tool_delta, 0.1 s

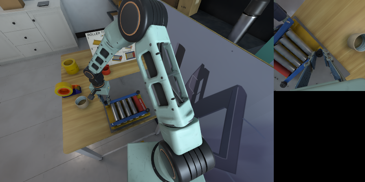R -209 651 396, -1 100 0, -100 -1 9, 26. Camera 734, 0 80 60, 100 0 0

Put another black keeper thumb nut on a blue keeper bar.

R499497501501500559496
